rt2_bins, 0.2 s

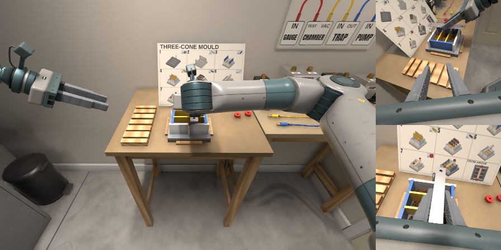R 671 -21 111, 80 -1 -61, -1 -100 1, 27. L 589 281 176, 35 -74 -57, -90 -43 0, 40. Base. Head 0 40. Camera 140 3 461, 76 0 -65, 0 -100 0

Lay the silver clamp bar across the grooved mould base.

0 128 130 128 128 128 128 221 128 128 128 128 128 128 175 128 128 128 128 128
